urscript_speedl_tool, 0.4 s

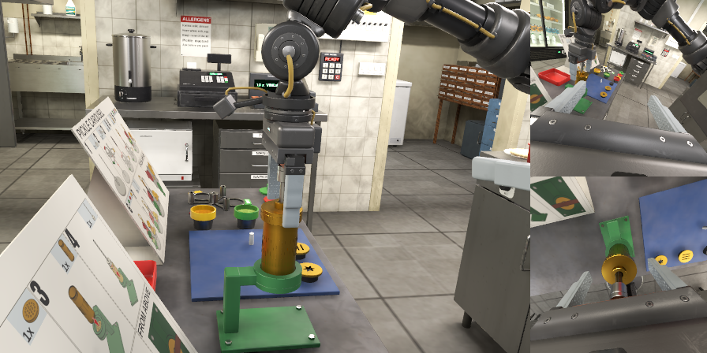R 35 224 612, 0 100 0, -18 0 98, 99. L 266 102 436, -37 15 92, 92 -8 39, 110. Camera 431, 2 29 96, 100 -5 0

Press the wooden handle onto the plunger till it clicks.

speedl(in_tool([0.001, 0.000, -0.035, 0.00, 0.00, 0.00]), a=5) # right
rq_move(48) # right
speedl(in_tool([0.000, 0.000, 0.000, 0.00, 0.00, 0.00]), a=5) # left
rq_move(0) # left
